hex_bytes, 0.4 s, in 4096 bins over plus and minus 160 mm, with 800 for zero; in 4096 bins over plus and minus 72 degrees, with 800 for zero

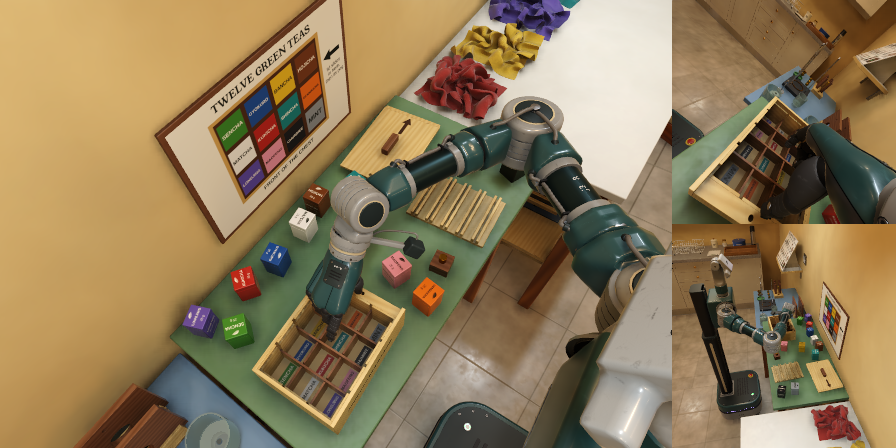R -54 772 294, 0 100 -1, -49 0 -87, 59, tips 15 -4 125, 15 96 125, 7 44 74, -10 40 66, -21 39 59. Base. Camera 887, -8 85 53, 100 9 0

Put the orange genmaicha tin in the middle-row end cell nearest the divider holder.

A3F5778027FA80C4AF96980284C7FE80079B7FF800800800800800800800800800800800800
